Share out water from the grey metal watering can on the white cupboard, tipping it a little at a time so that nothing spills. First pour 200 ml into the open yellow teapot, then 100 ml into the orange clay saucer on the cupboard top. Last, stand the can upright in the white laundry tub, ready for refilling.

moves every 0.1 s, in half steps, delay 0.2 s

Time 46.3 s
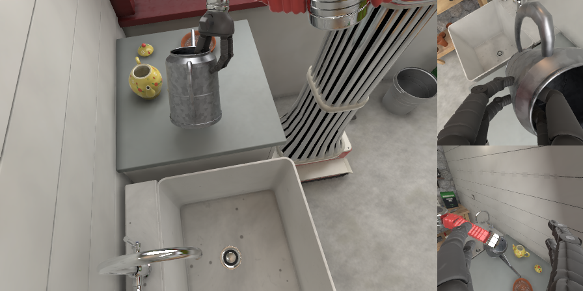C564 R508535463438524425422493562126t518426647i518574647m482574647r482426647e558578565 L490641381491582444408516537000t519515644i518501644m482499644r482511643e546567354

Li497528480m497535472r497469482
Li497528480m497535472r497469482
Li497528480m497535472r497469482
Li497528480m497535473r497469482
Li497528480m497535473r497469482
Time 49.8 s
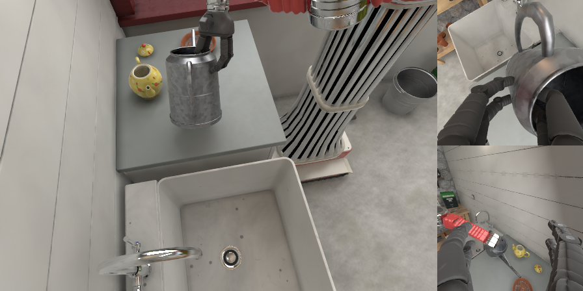C564 R508535463438524425422493562126t518426647i518574647m482574647r482426647e558578565 L490641381491582444408516537000t518515644i518501644m482499644r482511643e546567354

Li498528480m498535472r498469481
Li498528480m498535472r498469481
Li498528480m498535472r498469481
Li498528480m498535472r498469481
Li498528480m498535472r498469481
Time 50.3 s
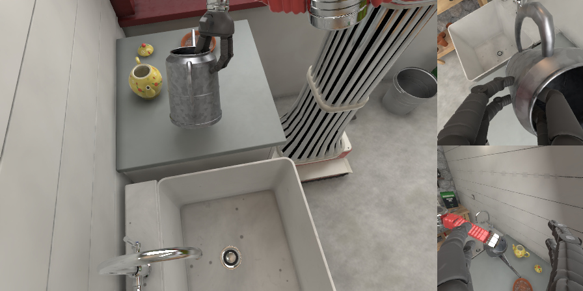C564 R508535463438524425422493562126t518426647i518574647m482574647r482426647e558578565 L490641381491582444408516537000t518515644i518501644m482499644r482511643e546567354

Li498528480m498535472r498469481
Li498528480m498535472r498469481
Li498528480m498535472r498469481
Li498528480m498535472r498469481
Li498528480m498535472r498469481
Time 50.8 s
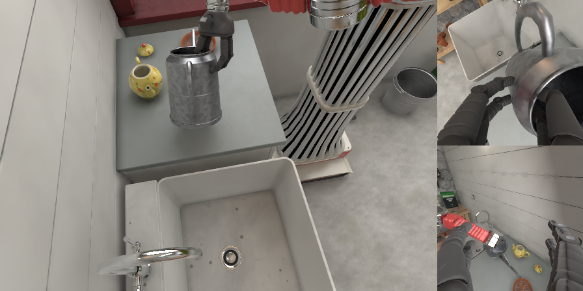C564 R508535463438524425422493562126t518426647i518574647m482574647r482426647e558578565 L490641381491582444408516537000t518515644i518501644m482499644r482511643e546567354

Li498528480m498535472r498469481
Li498528480m498535472r498469481
Li498528480m498535472r498469481
Li498528480m498535472r498469481
Li498528480m498535472r498469481
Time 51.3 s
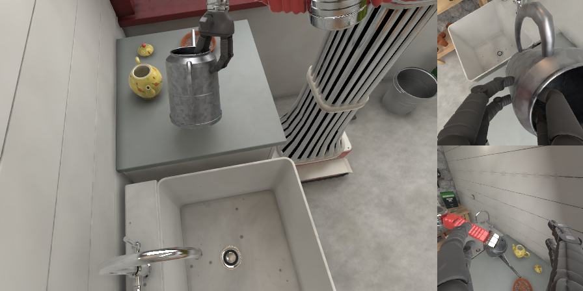C564 R508535463438524425422493562126t518426647i518574647m482574647r482426647e558578565 L490641381491582444408516537000t518515644i518501644m482499644r482511643e546567354

Li498528480m498535472r498469481
Li498528480m498535472r498469481
Li498528480m498535472r498469481
Li498528480m498535472r498469481
Lt501472482i498528480m498535472r498469481
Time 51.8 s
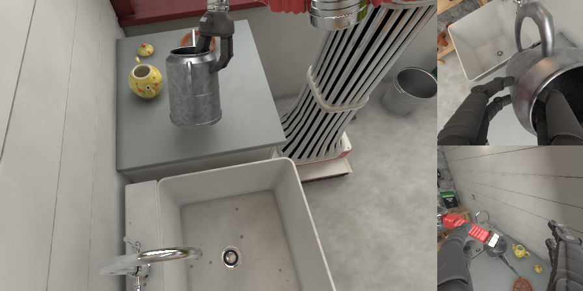C564 R508535463438524425422493562126t518426647i518574647m482574647r482426647e558578565 L490641381491582444408516537000t518515644i518501644m482499644r482511643e546567354

Li498528480m498535472r498469481
Li498528481m498535473r498469481
Li498528481m498535473r498469481
Li498528481m498535473r498469481
Li498528480m498535472r498469481
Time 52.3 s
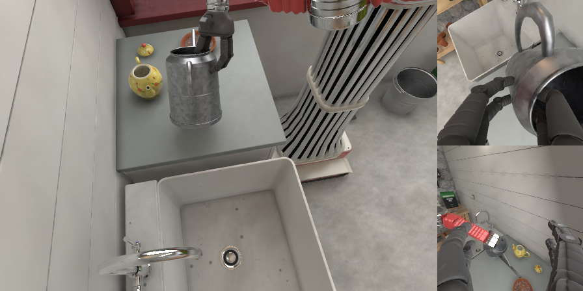C564 R508535463438524425422493562126t518426647i518574647m482574647r482426647e558578565 L490641381491582444408516537000t518515644i518501644m482499644r482511643e546567354

Li498528480m498535472r498469481
Li498528480m498535472r498469481
Li498528480m498535472r498469481
Li498528481m498535473r498469481
Li498528481m498535473r498469481
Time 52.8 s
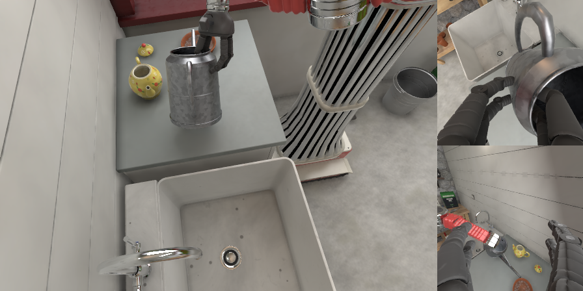C564 R508535463438524425422493562126t518426647i518574647m482574647r482426647e558578565 L490641381491582444408516537000t518515644i518501644m482499644r482511643e546567354

Li498528480m498535472r498469481
Li498528480m498535472r498469481
Li498528480m498535472r498469481
Li498528481m498535473r498469481
Li498528481m498535473r498469481
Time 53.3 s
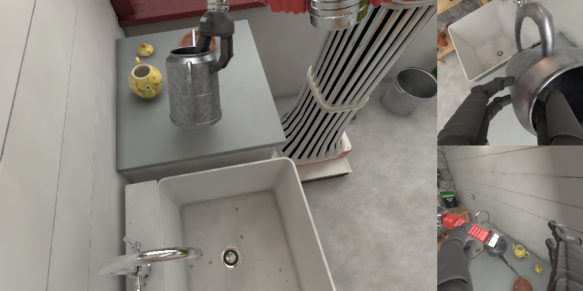C564 R508535463438524425422493562126t518426647i518574647m482574647r482426647e558578565 L490641381491582444408516537000t518515644i518501644m482499644r482511643e546567354

Li498528480m498535472r498469481
Li498528480m498535472r498469481
Li498528480m498535472r498469481
Li498528481m498535473r498469481
Li498528481m498535473r498469481
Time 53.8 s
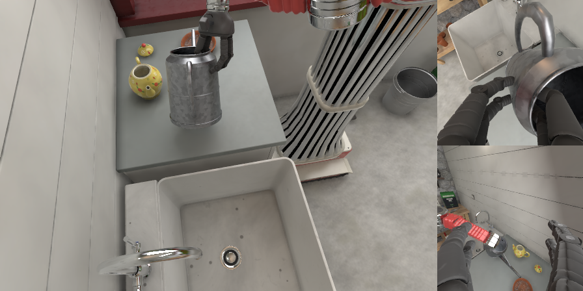C564 R508535463438524425422493562126t518426647i518574647m482574647r482426647e558578565 L490641381491582444408516537000t518515644i518501644m482499644r482511643e546567354

Li498528481m498535473r498469481
Li498528480m498535472r498469481
Li498528480m498535472r498469481
Li498528480m498535473r498468481
Li498528480m498535473r498468481
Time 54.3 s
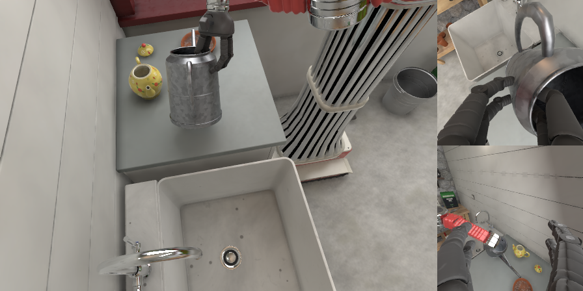C564 R508535463438524425422493562126t518426647i518574647m482574647r482426647e558578565 L490641381491582444408516537000t518515644i518501644m482499644r482511643e546567354

Li498528481m498535473r498468481
Li498528480m498535472r498469481
Li498528480m498535472r498468480
Li498528480m498535472r498468480
Li498528480m498535473r498468481
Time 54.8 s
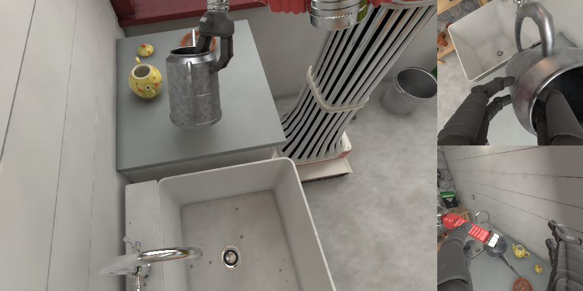C564 R508535463438524425422493562126t518426647i518574647m482574647r482426647e558578565 L490641381491582444408516537000t518515644i518501644m482499644r482511643e546567354

Li498528480m498535473r498469481
Li498528480m498535472r498468480
L504490500502500505500i498528480m498535472r498468480
L504490495i498528480m498535472r498468480
L507488490502496505500i498528480m498535472r498468480
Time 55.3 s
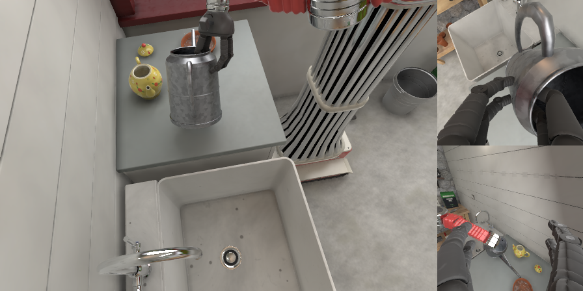C564 R507535463438524425422493562126t518426647i518574647m482574647r482426647e558578565 L490641381491583444408516537000t518515644i518501644m482499644r482511643e546567353

L508486482504492506500i498528481m498535473r498469481
L511484470508490506500i498528480m498535472r498468480
L513482460513488506500i498528480m498535472r498468480
L517480451517488507500i498528480m498535472r498468480
L518480442520488509500i498528480m498535472r498468480
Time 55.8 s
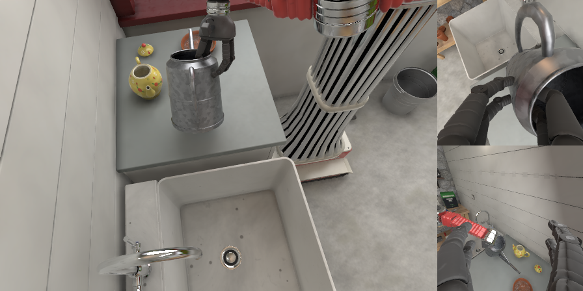C564 R507536463438524425422493562126t518426647i518574647m482574647r482426647e558578565 L492640374495586449406513532000t518515644i518501644m482499644r482511643e549566345

L521482435525488508500i498528480m498535472r498468480
L524484430528488510500i498528480m498535472r498468480
L527486427532488512500i498528480m498535473r498468480
L530486424532488512500i498529479m498535472r498468480
L532488425531488513500i498529479m498535472r498468480
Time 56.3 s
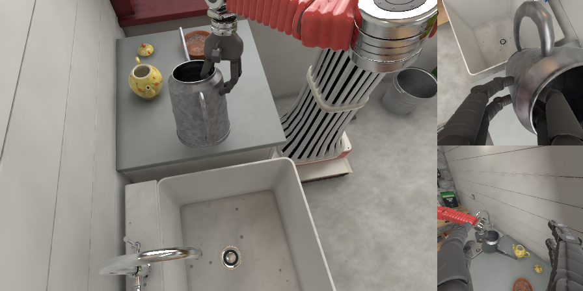C564 R507536463439524425422493562126t518426647i518574647m482574647r482426647e558578565 L497638357496595470403503522000t518514644i518501644m482499644r482511643e562564323

L535492424531486513500i498529480m498535473r498468480
L537496424529482514500t501473483i498529480m498535473r498467480
L541498424523480512500i498529480m498535473r498467479
L543500425517474512500i498529480m498534473r498467479
L542500433509470508500i498530479m498534472r498466478
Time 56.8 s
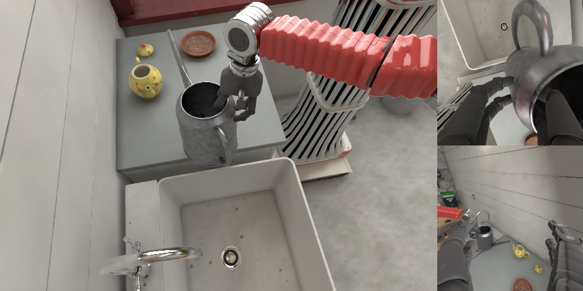C564 R508535463439524425422493562126t518426647i518574647m482574647r482426647e558578565 L506639336491599494401491507000t519514644i518500644m482500644r482512644e584565304

L540500437504466506500i498530479m498534472r498466478
L539502440502466505500i498530479m498534472r498466478
L539506440500466504500i498530479m498534472r498466478
L538508438500466504500i498530479m498534472r498466478
L536510437499466506500t500475484i498531479m498534472r498466478
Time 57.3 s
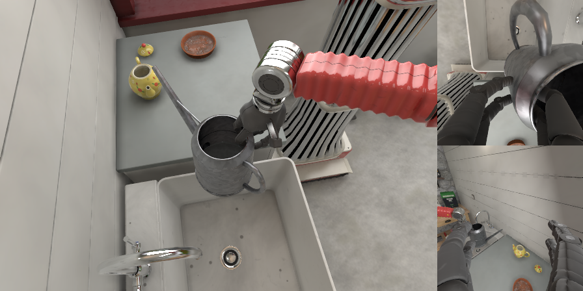C564 R508535463438524425422493562126t518426647i518574647m482574647r482426647e558578565 L517642319491600496403491477000t519513643i518499644m482500644r482512644e598564297

L533510438499466506500i498531479m498535472r498466478
L534512436499466506500i498531479m498535472r498466478
L534516436498466506500i498531478m498535472r498466478e524494491
L530524441498470506500i498531480m498535472r498466478
L521540455498476506500i498531480m498535472r498466478
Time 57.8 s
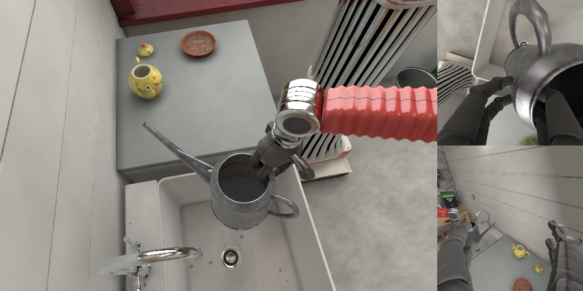C564 R508535463438524425422493562126t518426647i518574647m482574647r482426647e558578565 L525648302493600494415491447000t519513643i518499644m482500644r482512644e607564294

L515558470498484506500i498531479m498534472r498465477
L507572488i498532478m498534472r498465477
L502578496t501475485i498531479m498534472r498465477
L501578503i498531479m498534472r498465477
L502576501i498531479m498535472r498466477
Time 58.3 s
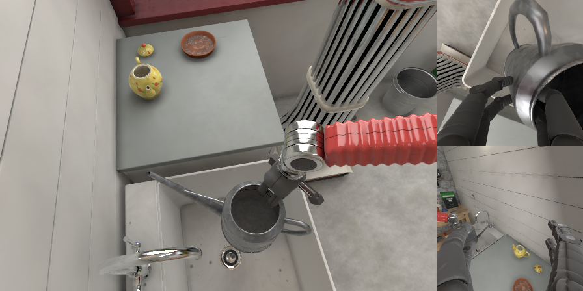C564 R508535463438524425422493562126t518426647i518574647m482574647r482426647e558578565 L528666295494600494423491437000t519513643i518499644m482500644r482512644e605570295

L504568502i498531479m498534472r498465477
L502558501i498531479m498534472r498465477
L502550501i498531479m498534472r498465477
L502540501i498531479m498535472r498465477
L502530501t500476485i498531479m498535472r498465477
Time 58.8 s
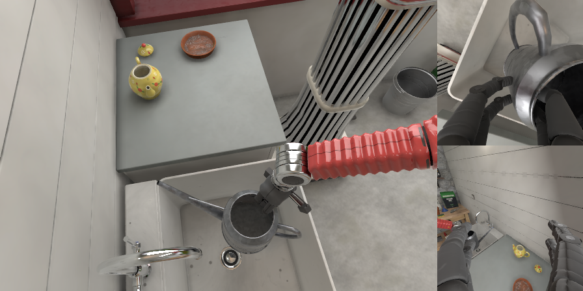C564 R508535463438524425422493562126t518426647i518574647m482574647r482426647e558578565 L528686295494600494422491438000t519513643i518499644m482500644r482512644e599580300

L502520501i498531479m498534472r498465477
L501508498i498531479m498535472r498465477
L501500498i498531479m498535472r498465477
Li498531479m498535472r498465477
Li498531479m498535472r498465476
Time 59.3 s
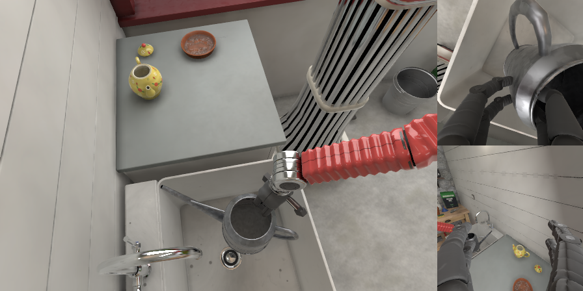C564 R508535463438524425422493562126t518426647i518574647m482574647r482426647e558578565 L528693295494600493422491438000t518513643i518499644m482500644r482512644e597584303

Lt501476486i498531479m498535472r498465477
Li498531479m498535472r498465477
L502490501495500507500i498531479m498535471r498465476
Li498531479m498535471r498465476
L500492500496500505500i498531479m498535472r498465476
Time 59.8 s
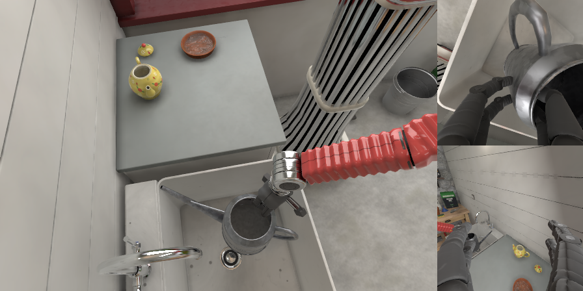C564 R508535463438524425422493562126t518426647i518574647m482574647r482426647e558578565 L528693295494600493422491438000t519513643i518499644m482500644r482512644e597584303

R503504503e502508501 L501498498i498531479m498535472r498465476e496506498
R503516503e503518503 L500510500i498531479m498535471r498465476e503522499
R504530502e506526507 L502524501i498531479m498535471r498465476e507540499
R504542502e511532509 L502536501i498531479m498535471r498465476e506550501
R504540502e509534508 L503534499i498532478m498535471r498465476e506546501
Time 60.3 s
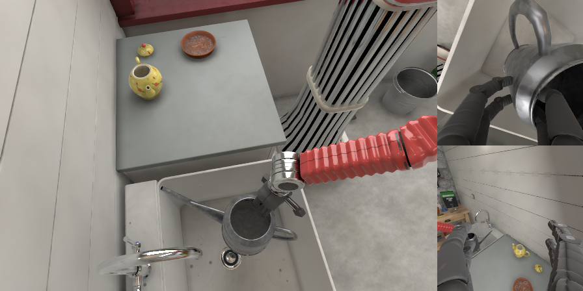C564 R508539463438524425422493562126t518426647i518574647m482574647r482426647e559581566 L528697295494600493422491438000t519513643i518499644m482500644r482512644e597588304

R504534502e505530504 L503526499i498531478m498535471r498465475e505540498
R503524503e501526503 L501518498i498531478m498535471r498465475e507532494
R503526503e501528503 L503520499i498531478m498535471r498465475e507534494
R504526502e499528502 L504520502i498531479m498535472r498465476e507534494
R506530502e501530503 L502522501i498531479m498535472r498465476e506536496
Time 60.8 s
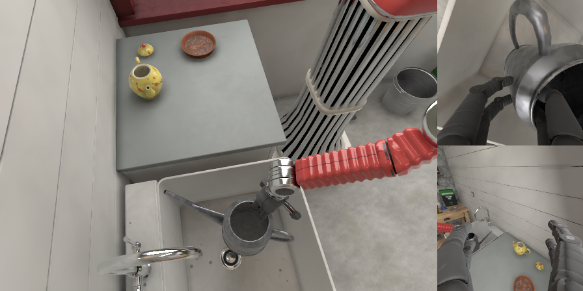C564 R508549463438524425422493562126t518426647i518574647m482574647r482426647e560589567 L528707295494600493422491438000t519513643i518499644m482500644r482512644e598599304

R505528504e501528503 L500520500t501477486i498531478m498535471r498465475e506534496
R503524503e499526502 L501520498i498532478m498535471r498465475e506532496
R502526501e499526502 L503520499i498531478m498535471r498465475e504532495
R504526502e499528502 L502520501t500477487i498531479m498535471r498464475e506532496
R503528503e501528503 L502522501i498531479m498535471r498464475e506534496
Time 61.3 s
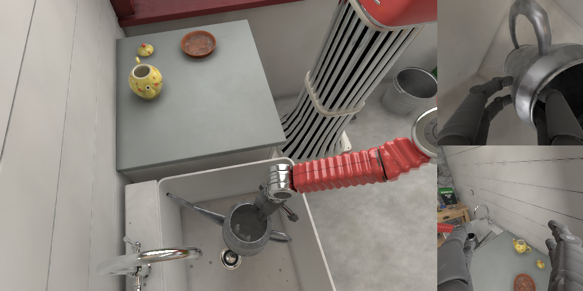C564 R508557463438524425422493562126t518426647i518574647m482574647r482426647e561597567 L528715295494600493422491438000t519513643i518499644m482500644r482512644e599608304

R503526503e501528503 L500518500i498531479m498535471r498464475e504534495
R504526502e499528502 L500518500i498532478m498535471r498464475e505532493
R504528502e499530502 L503522499i498532478m498535471r498464475e507536494
R504530502e501530503 L501524498i498531479m498535471r498464475e506538496
R504530502e500530504 L502524501i498532478m498535471r498464475e507538499
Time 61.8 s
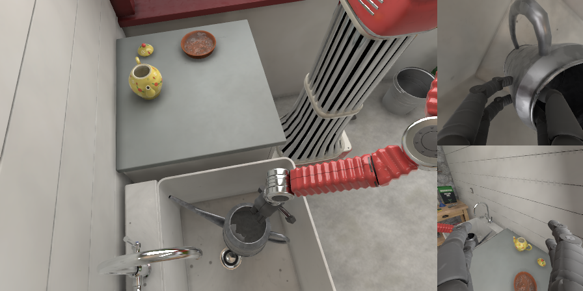C564 R508565463438524425422493562126t518426647i518574647m482574647r482426647e561604568 L528723295494600493422491438000t518513643i518499644m482500644r482512644e600618305

R504520502e497524503 L502514501i498532478m498535471r498464475e509532495
R503508503e491516501 Li498531479m498535471r498464475e509528493
R503500503e494506499 Li498532478m498535471r498464475e507514494
Re497500503 Li498531479m498535471r498464475e504510495
Re498500504 Li498532477m498535471r498464474e509508495
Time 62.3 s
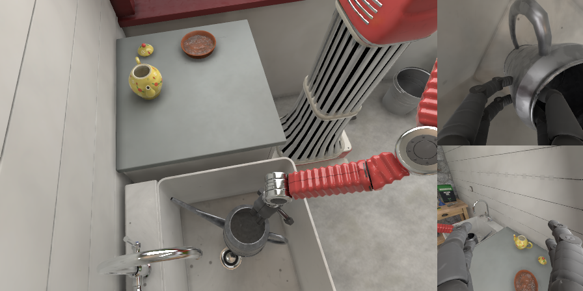C564 R507570463438524425422493562126t518426647i518574647m482574647r482426647e560609568 L528728295494600493422491438000t518513643i518499644m482500644r482512644e601624304

Re497500503 L502494501i498532477m498535471r498464474e507510494
Li498532478m498535471r498464474e502506496
Li498531479m498535471r498464475
Li498532478m498535471r498464475
Li498532478m498535471r498464475
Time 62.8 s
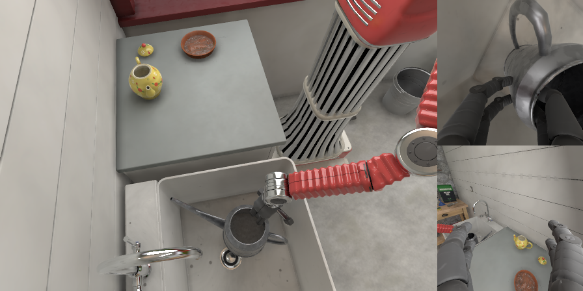C564 R508570463438524425422493562126t518426647i518574647m482574647r482426647e560609568 L528728295494600492422490438000t518513643i518499644m482500644r482512644e601625304

Li498532478m498535471r498464475
R504498502 Lt501478488i498531478m498535471r498464474
Li498532478m498535471r498464474
Li498532477m498535471r498464474
Li498532477m498535470r498464474
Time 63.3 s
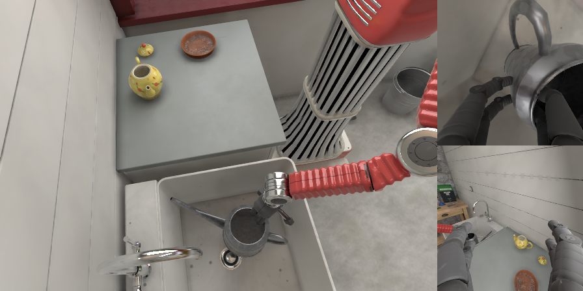C564 R508570463438524425422493562126t518426647i518574647m482574647r482426647e560609568 L528728295494600492422490438000t519513644i518499644m482500644r482512644e601625304

Li498532478m498535471r498464474
Li498532478m498535471r498464474
Li498532477m498535471r498464474
Li498532477m498535471r498464474
Li498532478m499535471r498464474
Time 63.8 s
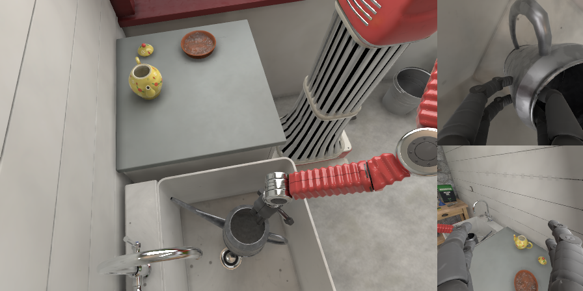C564 R508570463438524425422493562126t518426647i518574647m482574647r482426647e560609568 L528728295494600493422490438000t519513644i518499644m482500644r482512644e601625304

Li498532478m499535471r498464474
Li498532478m499535471r498464474
L500494500i498532477m499535471r498464474
L503500499i498532478m499535471r499464474
L503512499i498532478m499535471r499464474
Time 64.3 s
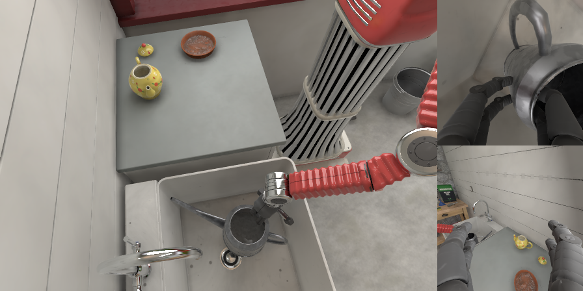C564 R508570463438524425422493562126t518426647i518574647m482574647r482426647e560609568 L528729295494600493422490438000t519513644i518499644m482500644r482512644e601625304

L503526499i498532477m499535470r499464473
L504532502497500507500i498532477m499535470r499464473
L504534502i498532477m499535470r499464473
L503528499i498532477m499535471r499464474
L503522499i498532477m499535470r499464473
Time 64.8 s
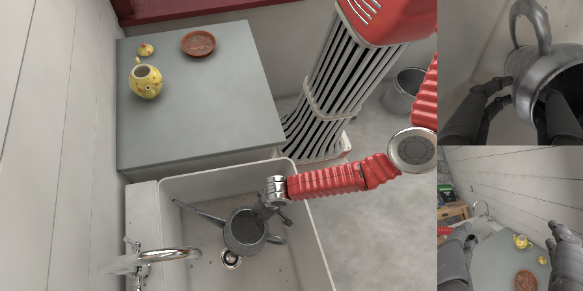C564 R508571463438524425422493562126t518426647i518574647m482574647r482426647e560609568 L529737295493599493422490438000t519513644i518499644m482500644r482512644e599630308

L503518499i498532478m499535471r499464474
L501516498i499532477m499535470r499463473
L498512499i499532477m499535470r499464473
L500508500i499531478m499535470r499463473
L500504500i499532477m499535470r499464473
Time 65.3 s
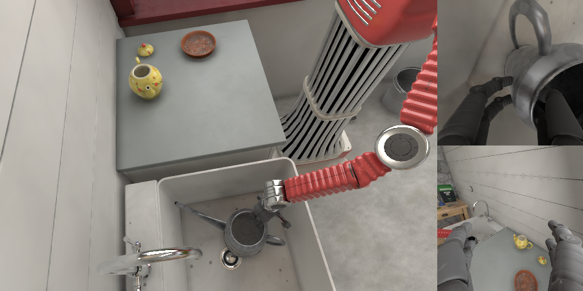C564 R508570463438524425422493562126t518426647i518574647m482574647r482426647e560609568 L529745295493599493422490438000t519513644i518499644m482500644r482512643e597634312

L501502498i499532477m499535470r499464473
L501498498i499531478m499535470r499463473
Li499531478m499535471r499463473
Li499531478m499535471r499463473
L503498499498500506500t500478489i499531479m499535471r499463473
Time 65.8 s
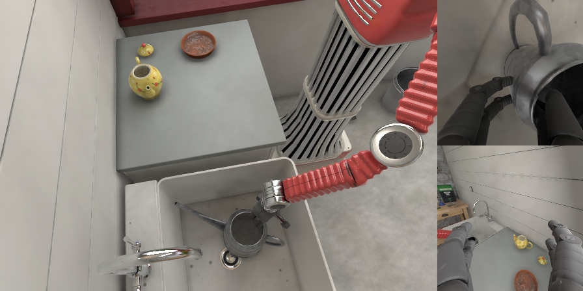C564 R508570463438524425422493562126t518426647i518574647m482574647r482426647e560609568 L529746295493599492423489438000t519513644i518499644m482500644r482512643e596635313

Li499532478m499535471r499463473
Li499532478m499535471r499463473
Li499532477m499535471r499463473
Li499532477m499535471r499463473
L502498501i499532477m499535471r499463473
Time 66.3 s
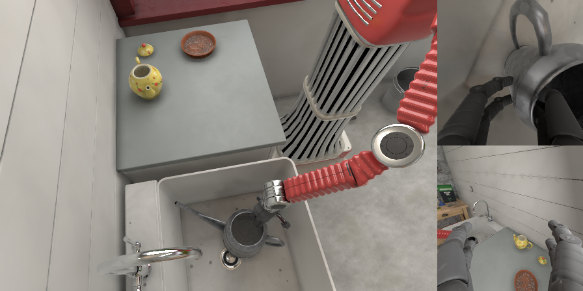C564 R508571463438524425422493562126t518426647i518574647m482574647r482426647e560609568 L529746295492599492423488438000t518513644i518499644m482500644r482512643e596635313

Li499532478m499535471r499463473
Li499532478m499535471r499463473
Li499532478m499535471r499463473
Li499532478m499535471r499463473
Li499531478m499535471r499463473
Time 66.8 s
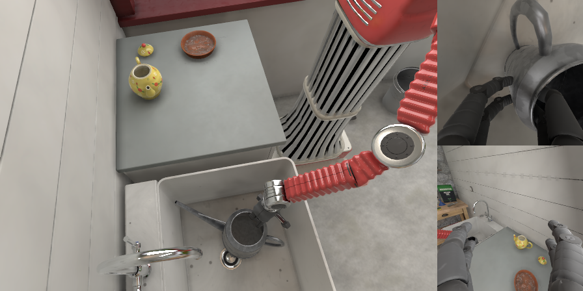C564 R508571463438524425422493562126t518426647i518574647m482574647r482426647e560609568 L529746295491599492423488438000t518513644i518500644m482500644r482512643e596635313

Li499531478m499535471r499463473
Li499531478m499535471r499463473
Li499531478m499535471r499463473
Li499531478m499535471r499463473
Li499531478m499535471r499463473
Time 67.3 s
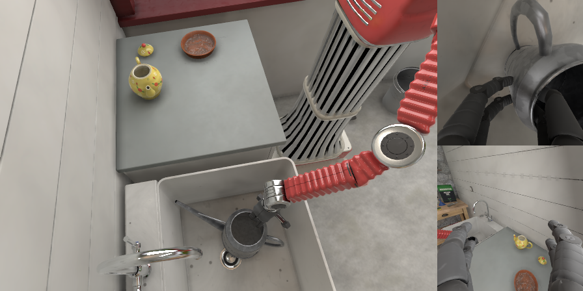C564 R508570463438524425422493562126t518426647i518574647m482574647r482426647e560609568 L529746295491599491423488438000t518513644i518500644m482500644r482512643e597635313

Li499531478m499535471r499463473
Li499531478m499535471r499463473
Li499531477m499535471r499463472
Li499531477m499535471r499463472
Li499531478m499535471r499463473
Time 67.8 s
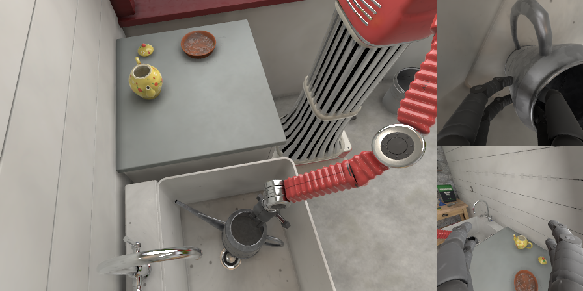C564 R508570463438524425422493562126t518426647i518574647m482574647r482426647e560609568 L529746295491599491423488438000t518513644i518500644m482500644r482512643e597635313

Li499531478m499535471r499463473
Li499531478m499535471r499463473
Li499531478m499535471r499463473
Li499531478m499535471r499463473
Li499531478m499535471r499463473
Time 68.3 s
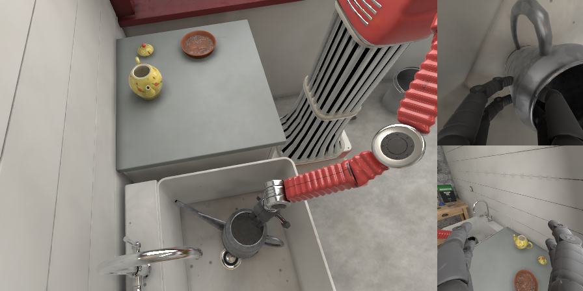C564 R508570463438524425422493562126t518426647i518574647m482574647r482426647e560609568 L529746295491599491423488438000t518513644i518500644m482500644r482512643e597635313

Li499531478m499535471r499463473
Li499531478m499535471r499463473
Li499531478m499535471r499463473
Li498531478m499535471r499463473
Li498531478m499535471r499463473
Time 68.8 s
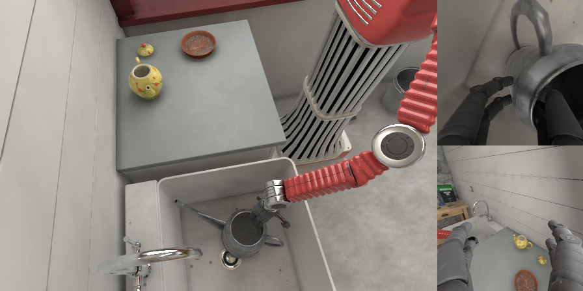C564 R508570463438524425422493562126t518426647i518574647m482574647r482426647e560609568 L529746295491599491423488438000t518513644i518500644m482500644r482512643e597635313

Li498531478m499535471r499463473
Li498531478m499535471r499463473
Li498531478m499535471r499463473
Lt501479489i498531478m499535471r499463473
Li498531478m499535471r499463473
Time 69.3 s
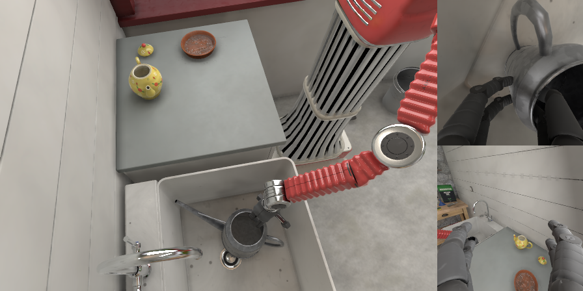C564 R508570463438524425422493562126t518426647i518574647m482574647r482426647e560609568 L529746295491599491423488438000t518513644i518500644m482500644r482512643e597635313

Li498531477m499535471r499463472
Li498531478m499535471r499463472
Li498531478m499535471r499463472
Li498531478m499535471r499463472
Li498531478m499535471r499463472
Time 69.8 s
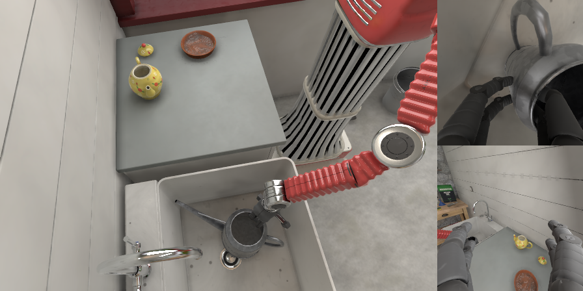C564 R508570463438524425422493562126t518426647i518574647m482574647r482426647e560609568 L529746295491599491423488438000t519513644i518500644m482500644r482512643e597635313

Li498531478m499535471r499463472
Li498531478m499535471r499463472
Li498531478m499535471r499463472
Li498531478m499535471r499463472
Li498531478m499535471r499463472
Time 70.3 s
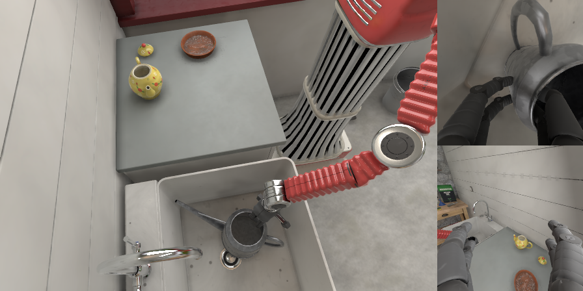C564 R508570463438524425422493562126t518426647i518574647m482574647r482426647e560609568 L529746295491599491423488438000t519513644i518500644m482500644r482512643e597635313

Li498531478m499535471r499463472
Li498531478m499535471r499463472
L502504501503498497500t500485493i499523486m499526482r499472483
Lt500495498i500507496m500509495r500491496
L504504502500500500500t500501500i500499500m500500501r500500501
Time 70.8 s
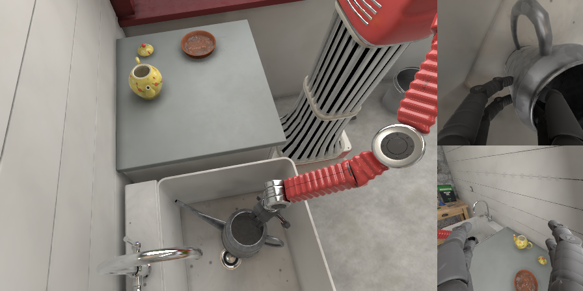C564 R508570463438524425422493562126t518426647i518574647m482574647r482426647e560609568 L529746294492599492423489437000t518513644i518500644m482500644r482512643e596636314

Lm500499500
Li500498501m500499500r500499500
Lt500499499m500499499r500499499
Lt500502500i500497500m500497500r500501499
Lt500508501i500488501m500488501r500507500
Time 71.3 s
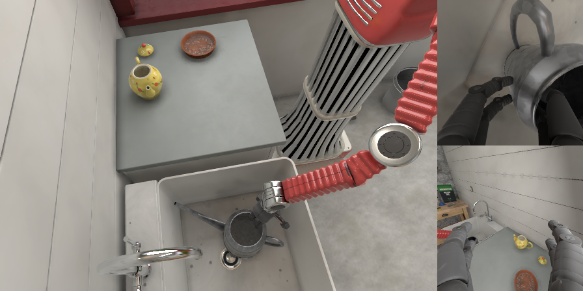C564 R508570463438524425422493562126t518426647i518574647m482574647r482426647e560609568 L529746294492599492423489438002t518516645i518498644m482498644r482516645e595636314

Lt500515502i500480502m500480502r500514501
Lt500519502i500476502m500476502r500520502
Lt500512501i500481501m500480501r500515501
Lt500504500r500506501
L500496500t500498500i500494500m500494500r500499500
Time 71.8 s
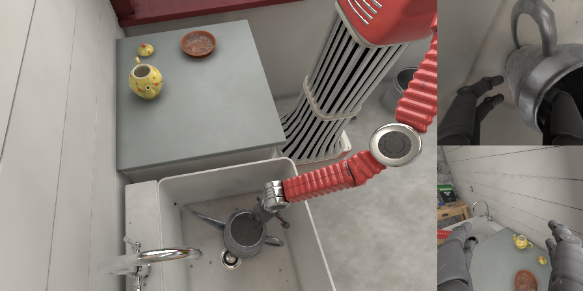C564 R508570463438524425422493562126t518426647i518574647m482574647r482426647e560609568 L529747295492599492423489437044t518535647i518475646m482475646r482533646e596636314

L499488497t500497500
L497476497t500497500r500497500
L494458493
L492440494
L495424496t500499500
